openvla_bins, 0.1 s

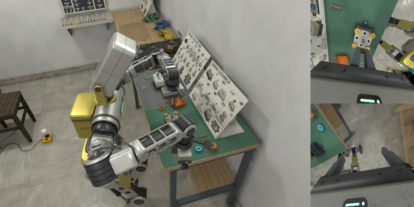R 107 229 877, 5 74 67, 0 67 -74, 110. L 95 7 1237, 5 74 68, -96 22 -18, 13. Base. Camera 1055, -5 -74 -67

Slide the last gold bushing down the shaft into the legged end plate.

128 128 128 128 128 128 255 128 130 129 128 128 128 0 128 128 128
